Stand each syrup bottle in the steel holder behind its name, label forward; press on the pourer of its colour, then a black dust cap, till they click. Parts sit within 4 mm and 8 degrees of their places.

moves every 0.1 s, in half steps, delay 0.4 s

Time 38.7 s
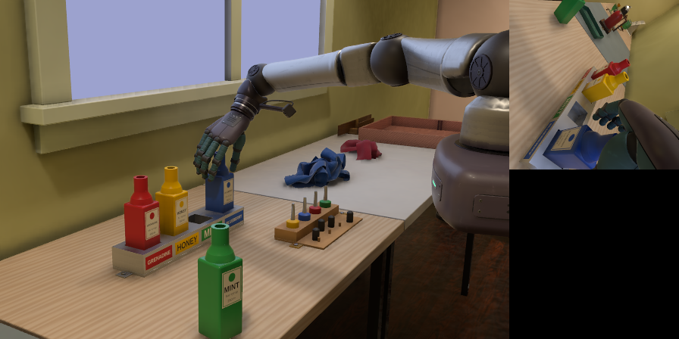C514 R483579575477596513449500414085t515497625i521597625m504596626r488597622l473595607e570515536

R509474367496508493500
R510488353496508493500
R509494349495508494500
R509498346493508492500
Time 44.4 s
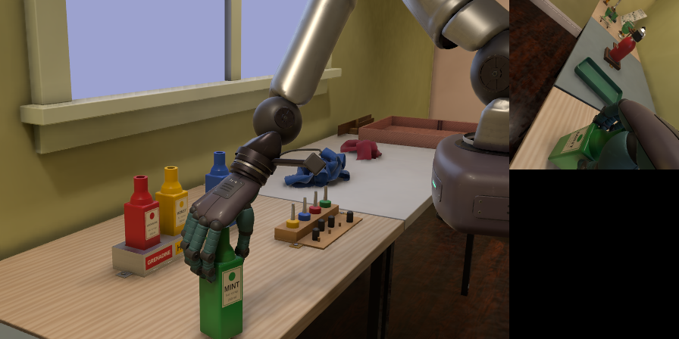C514 R490587451494600506431500428043t516517624i521575625m504575625r487574622l472571609e545462505

R493462623500492500500
R492478640500492500500
R493486647500492500500
R493490647500492500500t500530492r501496499
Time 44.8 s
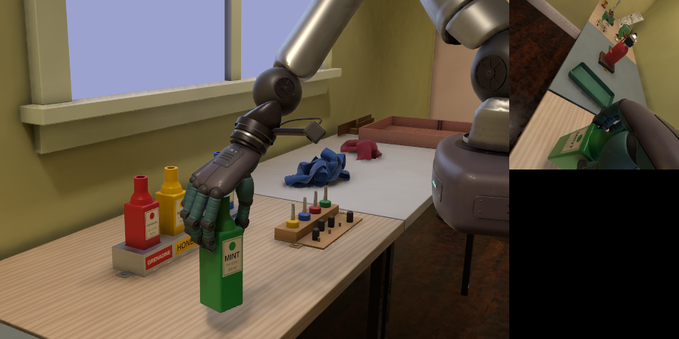C514 R490574457494600506432500426043t516517625i521574625m504574625r487574622l472570609e561460513

R493492647501492502500
R493494647501490502500
R494494646500490500500
R494494646500490500500
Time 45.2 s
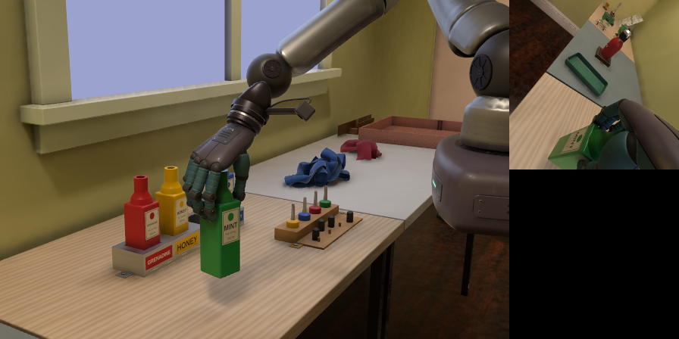C514 R488572481494600506436500423043t516517625i521574625m504574625r487574622l472570609e577474528

R494492646500492500500e517564522
R492492645500492500500e505560517
R489492645500492500500
R485492644500492500500
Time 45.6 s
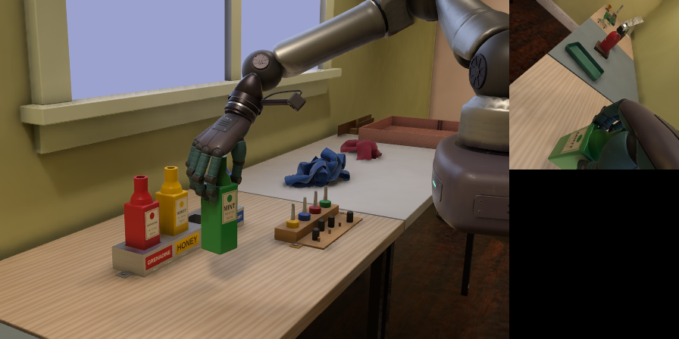C514 R487572502493600505439500420043t516517624i521574625m504574625r488574622l472570609e584484533

R474492640501490502500t499529492
R461492635501490502500
R445496620501492502500
R437500601503492500500
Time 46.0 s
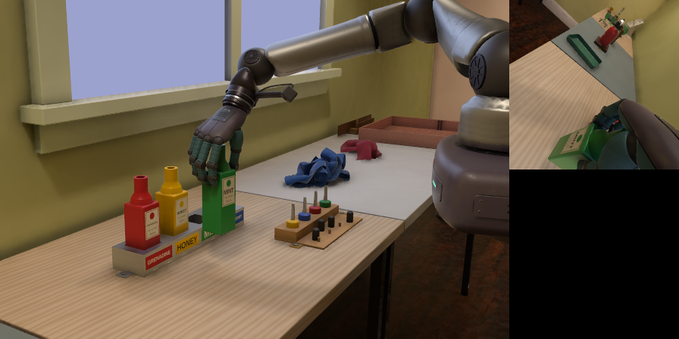C514 R484571529493600504444500417043t516517625i521574625m504574625r488574622l472570609e584496536

R447510570
R463518543
R482514521
hold
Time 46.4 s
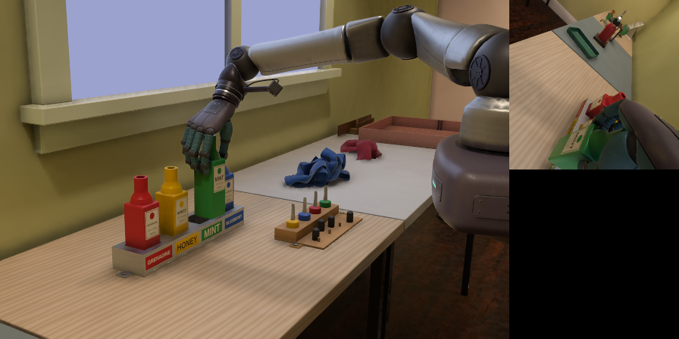C514 R478571547492600504448499415043t515517624i521574625m504574625r488574622l472570609e575502536

hold
R500496497
hold
hold
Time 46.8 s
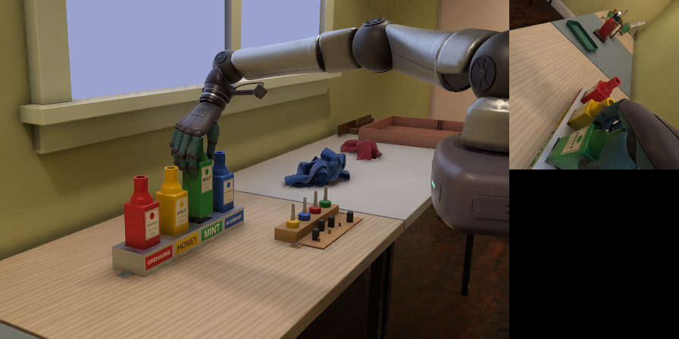C514 R472574555492600504449500414043t515517624i521574625m504574625r488574622l472570609e560508533

hold
hold
R502492496
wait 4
R500498497500498500500
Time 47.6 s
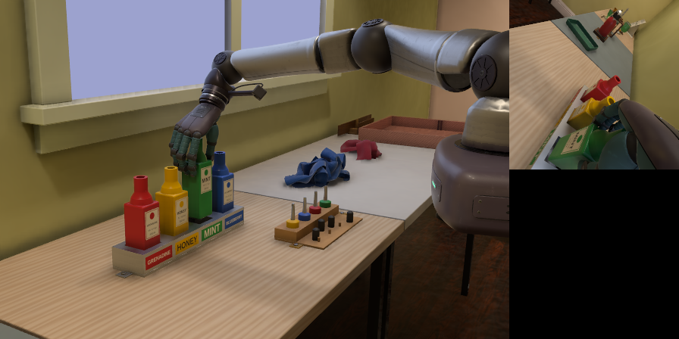C514 R471574555492600505449500414043t515517624i521574625m504574625r488574622l472570609e560508533

R500502494500496500500
R500506494
R500506494500496500500
R502508496
R502508496
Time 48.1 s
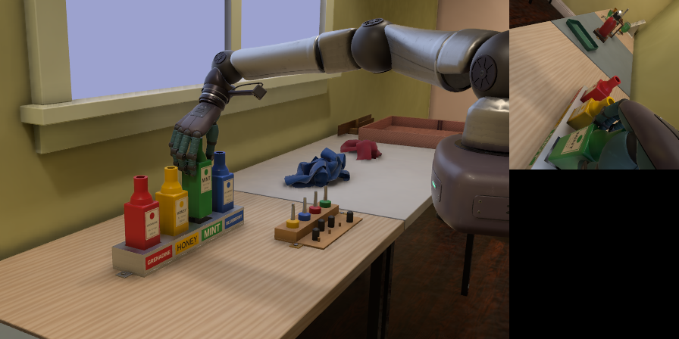C514 R471574555492600505450500414043t515517624i521574625m504574625r488574622l472570609e560508533

R502510496
R500508497
R502510499
R503510497
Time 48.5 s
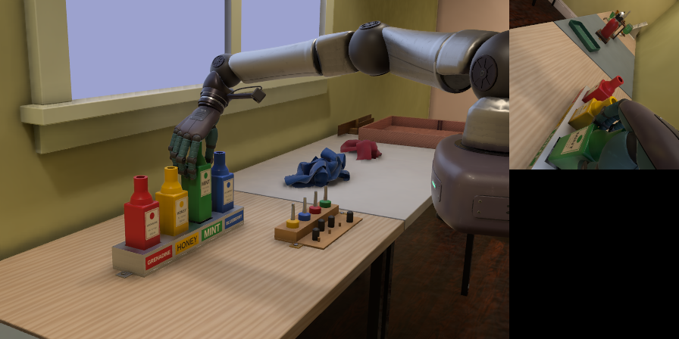C514 R471576555492600504451500413043t515517624i521574625m504574625r488574622l472570609e559509532

R503510497
R502508496501500502500
R502508496
R502508496
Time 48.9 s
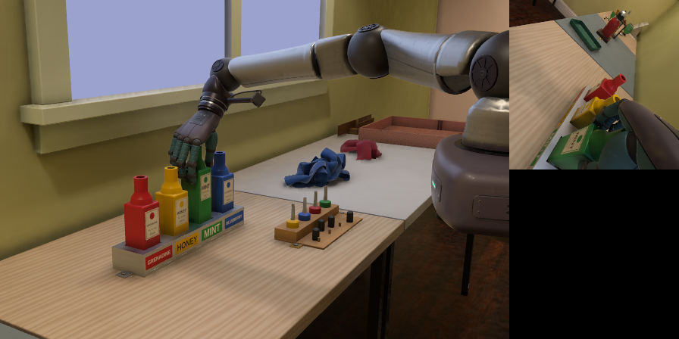C514 R471579555493600504451500413043t515517624i521574625m504574625r488574622l472570609e559511532

R503510497
R502510499
R500510497
R500508497
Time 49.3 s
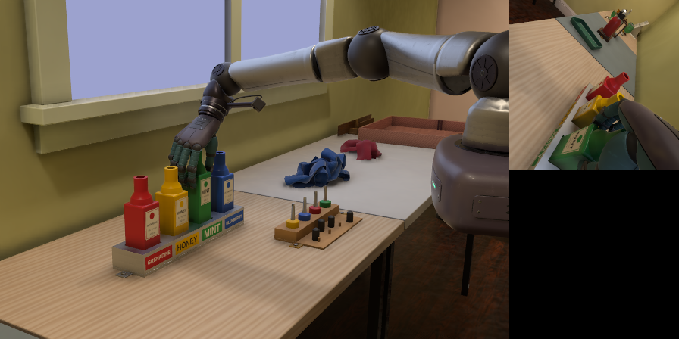C514 R471581554492600504451500413043t515517624i521574625m504574625r488574622l472570609e559512532

R502508496
R503508497
R503508497
R502508496
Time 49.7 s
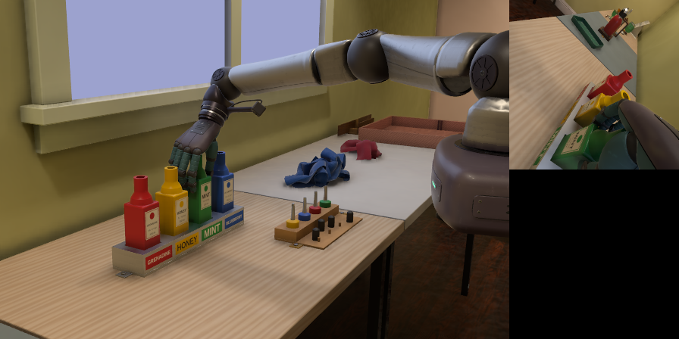C514 R471584554492600504452500413043t515517624i521574625m504574625r488574622l472570609e558513532

R500506497503500500500
hold
hold
hold
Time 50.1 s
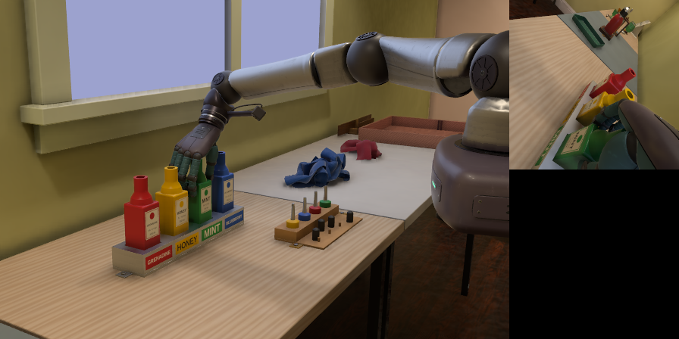C514 R471586554492600504451500413043t515517624i521574625m504574625r488574622l472570609e558515532

hold
hold
R502500496t500515498i500492499m500495499r500498500
R502498496t501500500i500501500m500500501r500499500
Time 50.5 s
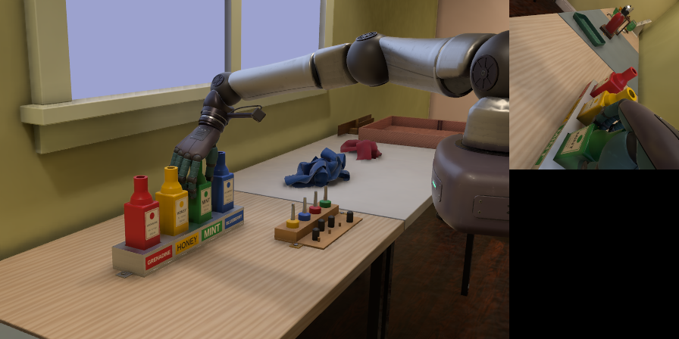C514 R471586554492600505451501413043t515516624i521574625m504574625r488574622l472570609e558515532

Rt500498500i500502500m500502500r500502500l500502500
Rt500497500i500505500m500504500r500505500l500505500
Rt500498500m500505500r500505500l500505500
R503496497l500504500
R502482499m500502500
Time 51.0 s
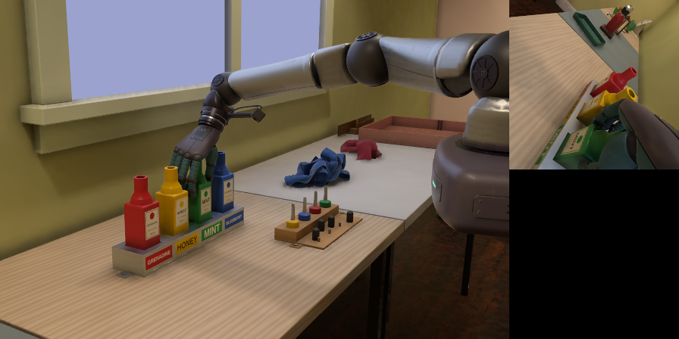C514 R471586554492600505451501413046t515514625i521574625m504575626r488574622l472570609e558514532

R502464499e504488502
R502436499l500505500e507472502
R503412497t500502500l500506500e513460502
R508396501500504500500
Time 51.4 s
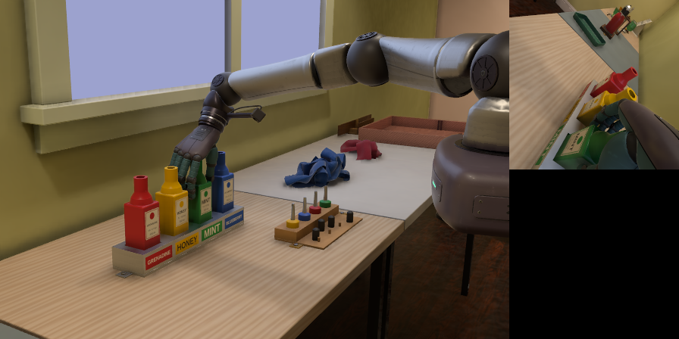C514 R471586554492600505452501413053t515511624i521579625m504579626r488579622l472575609e558514532

R518392505500510500500t500503500r500501500
R547412523499530498500
R577438539497550500500
R604468555496566498500
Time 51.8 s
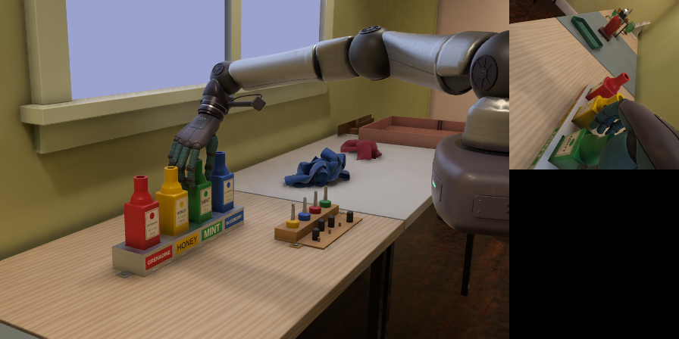C514 R471576554492600506452501413053t515512624i521579625m504580626r488579622l472580609e561508533

R618488562496574498500
R622504563496578498500
R623516565496580498500e637466492
R622528563496582498500
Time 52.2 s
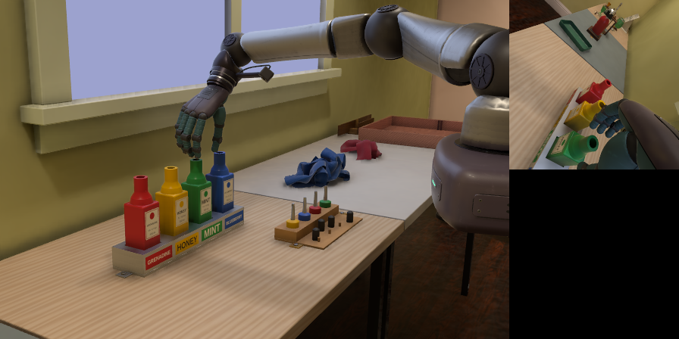C514 R479563559494600506437501423051t515514624i521579625m504580626r488580622l472581609e576498536

R621538562496582498500
R618546562497580500500
R615552562496580501500
R614556560496580501500
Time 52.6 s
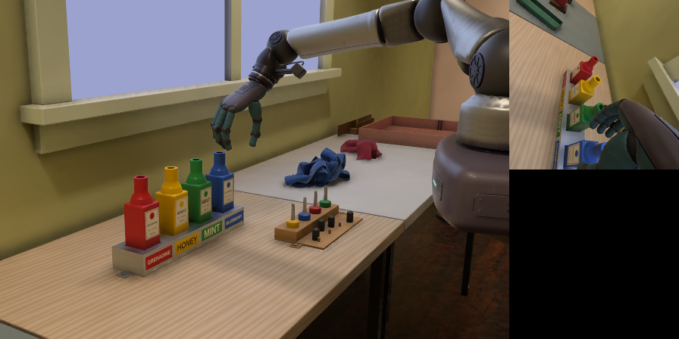C514 R498564570498600506410500457050t515514624i521579625m504580626r488580622l472581609e598492535

R614560560496580501500
R614562560496578501500
R612562559497578503500
R603560554498572501500
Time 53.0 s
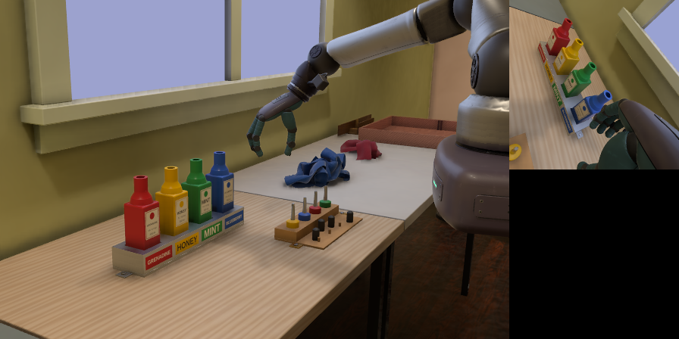C514 R515570579500600504400500495050t515514624i521579625m504580626r488580622l472581609e609488533

R589558547498562501500
R564552534500544500500
R540544521500528500500
R521528508
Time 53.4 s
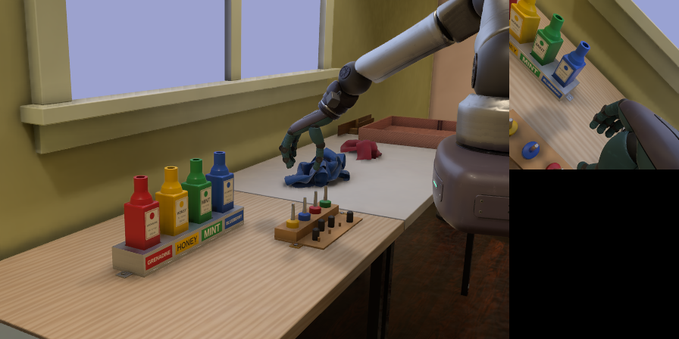C514 R533581589500600501408500539050t515514624i521579625m504580626r488580622l472581609e615484529

hold
hold
R500500497500502500500
hold
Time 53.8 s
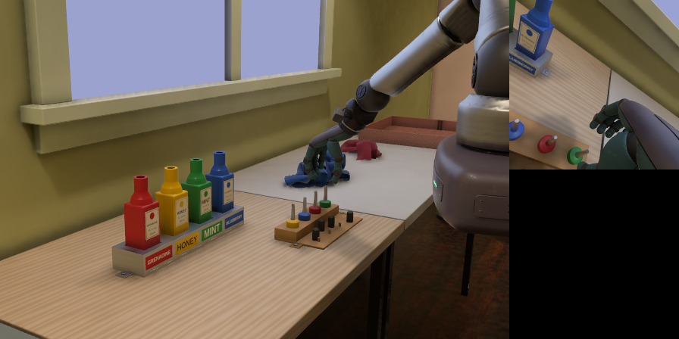C514 R545590596500600500423500564050t515514624i521579625m504580626r488580622l472581609e614482529

hold
hold
R502516499t500505500i500495500m500494500r500495500l500495500
R502534499
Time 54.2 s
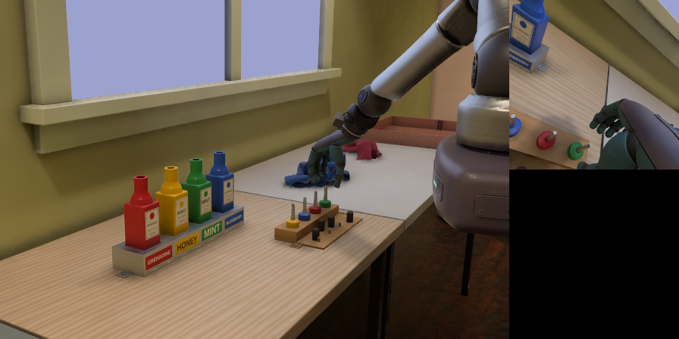C514 R546592596500600500425500566050t515514624i521579625m504580626r488580622l472581609e613482530

R502552499t500505500i500495500m500494500r500495500l501495500
R502558499t500504500i500495500m500494500r500495500l501495500
R500556497t500504500i500495500m500494500r500495500l500495500
R500548497t500504500i500495500m500494500r500495500l500495500
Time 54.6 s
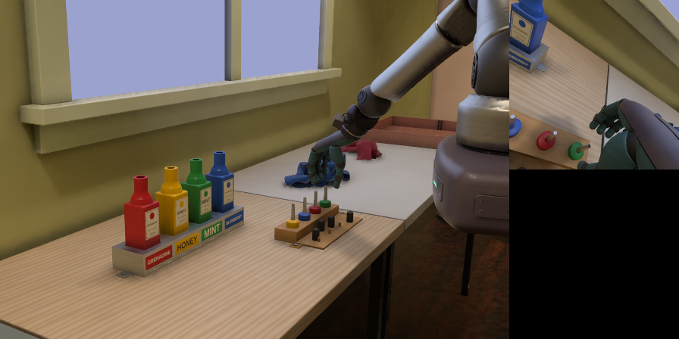C514 R546593596500600500425500566046t515516625i521577625m504577626r488578622l472579609e613483530

R499530498t500505500i500495500m500494500r500495500l500495500
Rt500505500i500495500m500494500r500495500l500495500
R500504497t500505500i500495500m500494500r500495500l500495500
Rt500505500i500495500m500494500r500495500l500495500
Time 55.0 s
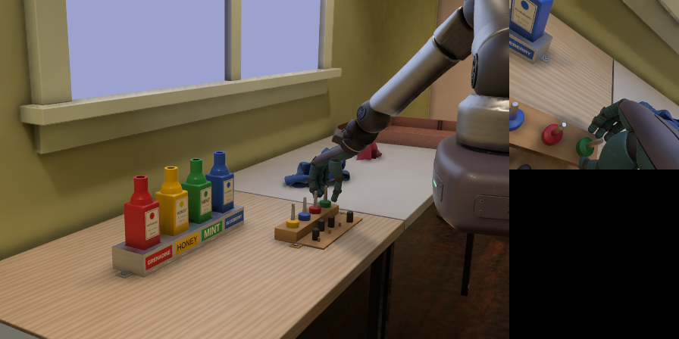C514 R546603596500600500425500566032t515522625i521569625m504568626r488571622l472572609e612491533

Rt499500500i500494500m500499499r500495500l500495500
Rt500504499i500498500m500498499r500493500l500494500
Rt500509497i500497498m500497498
Rt501514497i499496498m500495499
